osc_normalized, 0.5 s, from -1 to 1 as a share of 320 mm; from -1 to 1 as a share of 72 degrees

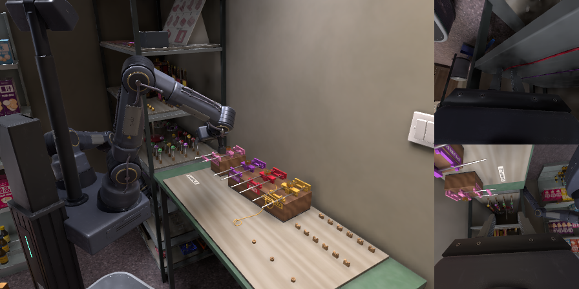R 368 -317 1082, 37 70 -62, -89 46 -1, 50. L 524 169 516, 18 -69 -70, 97 25 0, 20. Base. Camera -523 -1018 1522, 75 54 -37, 58 -82 -2

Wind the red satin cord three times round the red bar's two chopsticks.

[0.000, 0.000, 0.000, 0.000, 0.000, 0.000, 0.10, -0.001, 0.003, 0.006, 0.000, 0.000, 0.000, 1.00, 0.000, 0.000, 0.000]
